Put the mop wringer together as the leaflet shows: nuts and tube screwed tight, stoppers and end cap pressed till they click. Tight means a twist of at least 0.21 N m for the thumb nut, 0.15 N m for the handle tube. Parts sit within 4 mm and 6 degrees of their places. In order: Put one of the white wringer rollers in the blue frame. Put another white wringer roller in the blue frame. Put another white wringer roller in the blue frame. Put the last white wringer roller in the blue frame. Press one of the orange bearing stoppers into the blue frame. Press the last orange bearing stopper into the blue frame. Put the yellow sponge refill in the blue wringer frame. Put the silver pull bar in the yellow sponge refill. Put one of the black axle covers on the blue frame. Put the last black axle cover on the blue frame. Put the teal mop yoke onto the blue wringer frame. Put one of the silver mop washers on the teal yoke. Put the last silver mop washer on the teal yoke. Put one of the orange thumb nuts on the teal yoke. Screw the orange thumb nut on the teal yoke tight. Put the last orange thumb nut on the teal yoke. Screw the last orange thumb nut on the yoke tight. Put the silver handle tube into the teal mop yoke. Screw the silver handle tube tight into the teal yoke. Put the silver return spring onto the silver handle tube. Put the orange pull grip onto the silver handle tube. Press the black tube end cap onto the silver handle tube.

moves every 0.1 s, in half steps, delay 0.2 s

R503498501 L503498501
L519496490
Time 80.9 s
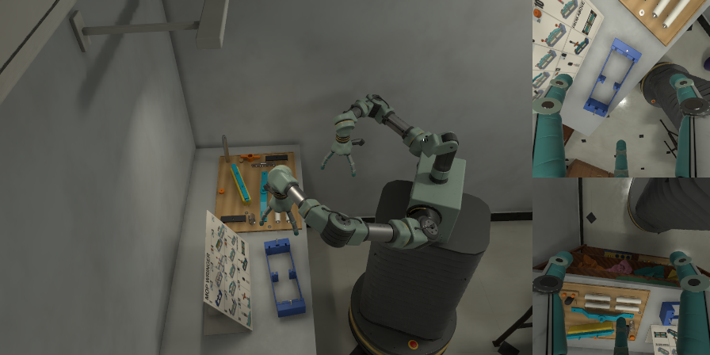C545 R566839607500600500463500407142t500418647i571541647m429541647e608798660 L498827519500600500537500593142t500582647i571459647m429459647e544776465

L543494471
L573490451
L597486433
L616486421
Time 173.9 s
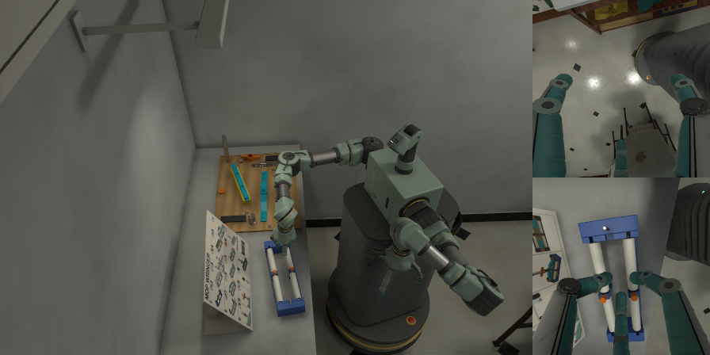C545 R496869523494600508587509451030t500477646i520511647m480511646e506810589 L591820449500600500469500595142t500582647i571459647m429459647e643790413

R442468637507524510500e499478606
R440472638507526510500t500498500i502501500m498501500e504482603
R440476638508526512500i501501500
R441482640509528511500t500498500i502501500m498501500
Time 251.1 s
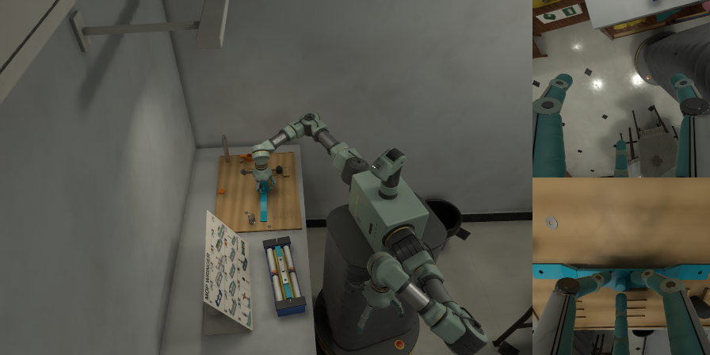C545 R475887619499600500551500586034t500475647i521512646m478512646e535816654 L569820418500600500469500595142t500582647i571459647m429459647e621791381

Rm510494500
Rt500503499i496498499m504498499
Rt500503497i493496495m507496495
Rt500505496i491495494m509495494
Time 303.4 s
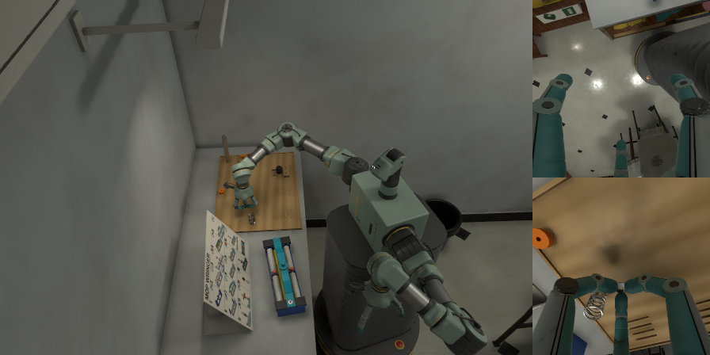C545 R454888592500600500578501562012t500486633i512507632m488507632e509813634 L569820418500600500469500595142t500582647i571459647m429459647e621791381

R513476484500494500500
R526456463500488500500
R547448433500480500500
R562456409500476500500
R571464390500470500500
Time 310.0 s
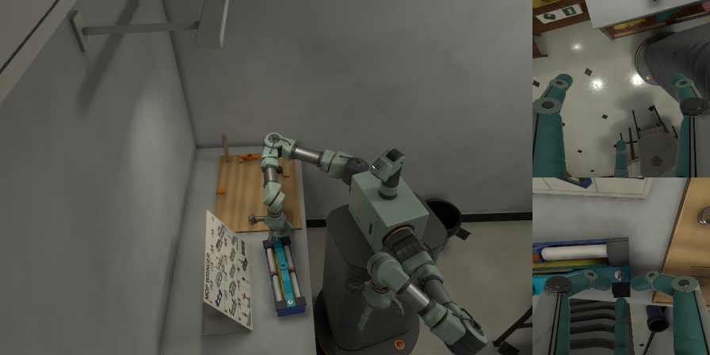C545 R490871539500600500543500590036t500474633i522513632m478513632e494802610 L569820418500600500469500595142t500582647i571459647m429459647e621791381

R424418591500536500500t500494505i509505508m492505508
R394446582500536500500t500486512i512507511m488507511
R372472568500536500500t500493507i504503505m496503505
R359494555500534500500t500490506i509505505m491505505
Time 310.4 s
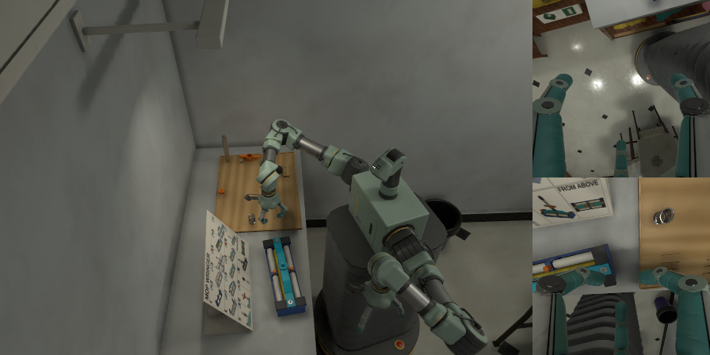C545 R483855551499600500558501581056t500466637i532518639m468518639e500796620 L570820418500600500469500595142t500582647i571459647m429459647e621791381

R355512548502530499500t500499502i501501502m499501502
R353524542503524501500t500492502i508504502m492504502
R356538540502518503500t500484501i513507501m487507501
R363554536t500476500i519511500m480511500
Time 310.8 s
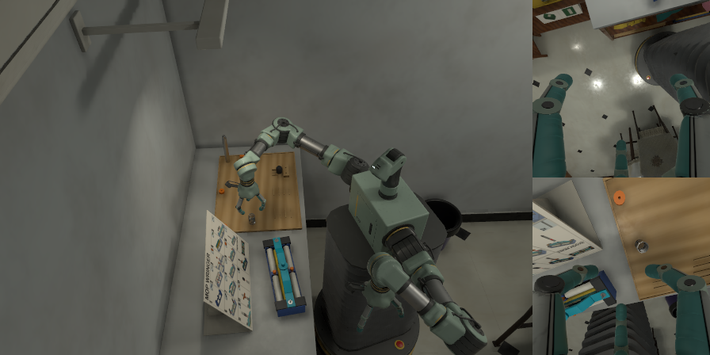C545 R460853562501600499573500568077t500455646i541524646m459524646e501796620 L569820418500600500469500595142t500582647i571459647m429459647e621791381

R381572531t500475500i522513500m478513500
R407588523t500479500i519511499m481511499
R440592514
R468588507t500494500
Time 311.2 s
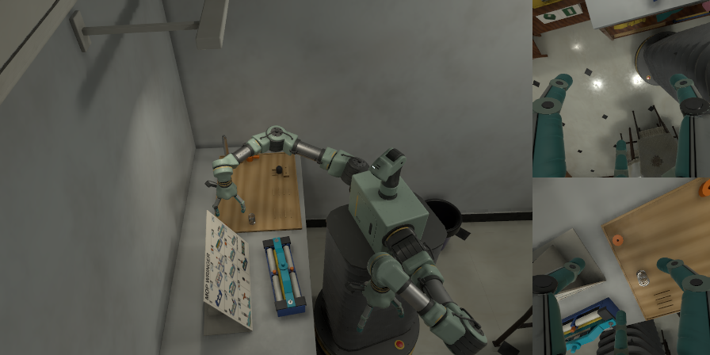C545 R434863569501600500579500562130t500427647i563536647m437536647e492802607 L569820418500600500469500595142t500582647i571459647m429459647e621791381

R488568503
hold
R502514499
hold
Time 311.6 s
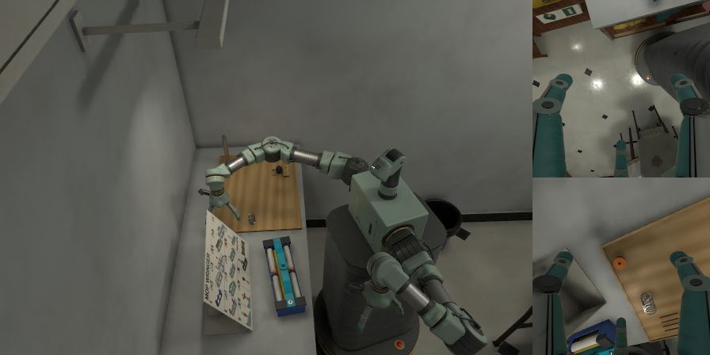C545 R429876570500600500579500562142t500418647i571541646m429541646e490809604 L569820418500600500469500595142t500582647i571459647m429459647e621791381

hold
R503498501
hold
hold
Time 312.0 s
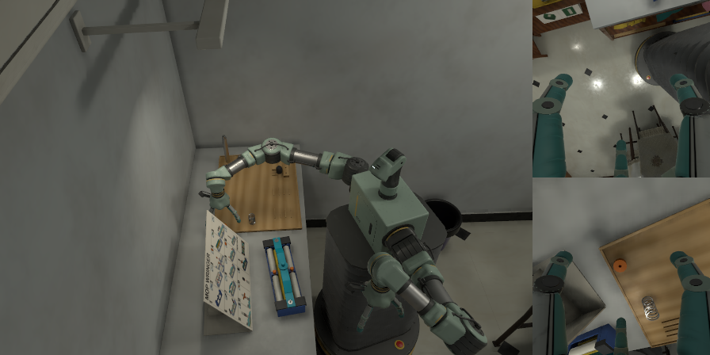C545 R428878570500600500578500562142t500418647i571541646m429541646e490810604 L569820418500600500469500595142t500582647i571459647m429459647e621791381

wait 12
Rt500509499i492495500m508496500
Rt500512499i489494500m511494500
Rt500511499i489494500m510494500
Rt500508500i490494500m510494500
Rt500507500i489494500m510494500
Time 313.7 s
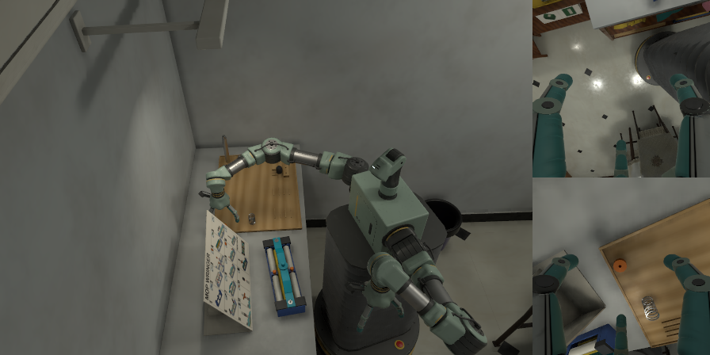C545 R428878570499600500578500562125t500429646i561535647m439535647e490810604 L569820418500600500469500595142t500582647i571459647m429459647e621791381

Rt500506500i489494500m510494500
Rt500506500i490494500m510494500
Rt500506500i490494500m510494500
Rt500508500i490494500m510494500
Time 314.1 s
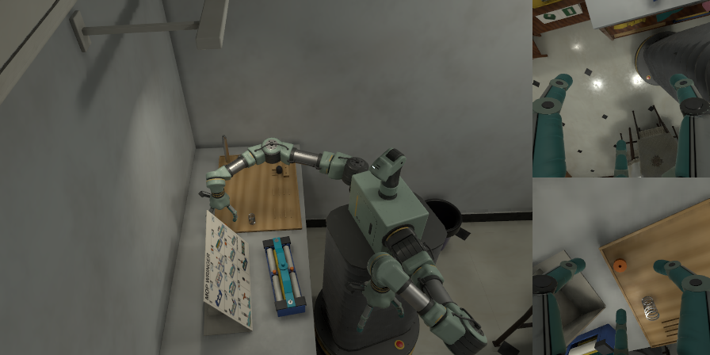C545 R428878570499600500578500562100t500438647i548528647m451528647e490810604 L569820418500600500469500595142t500582647i571459647m429459647e621791381

Rt500509500i490494500m510494500
Rt500509500i490494500m510494500
Rt500509500i490494500m510494500
Rt500510500i490494500m511494500
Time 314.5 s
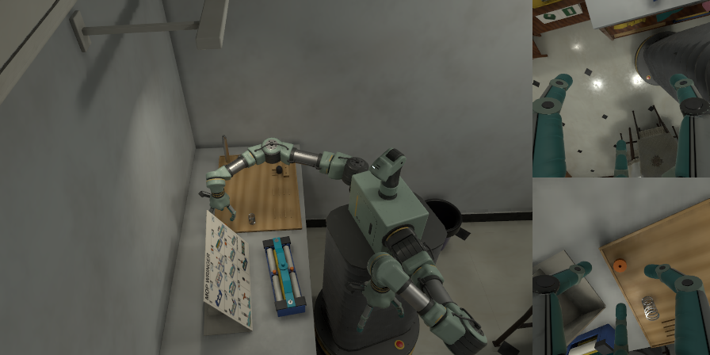C545 R428878570499600500578500562078t500447647i538522647m461522647e490810604 L569820418500600500469500595142t500582647i571459647m429459647e621791381

Rt500512500i495498500m505498500
Rt500512500i496498500m505497500
Rt500512500
Rt500501500i495497499m505497499
